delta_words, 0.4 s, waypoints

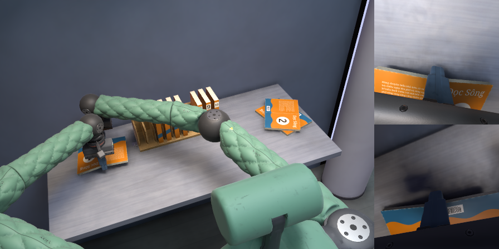R -445 1032 1121, -3 99 13, 98 0 20, 0. L -411 1033 956, 1 100 -6, -98 0 -19, 0. Base. Camera 1067, -5 66 75, 100 8 0

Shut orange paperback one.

R up 52 near 3 tipnear 1 L left 1 up 52 away 2 tipaway 1 B500500500
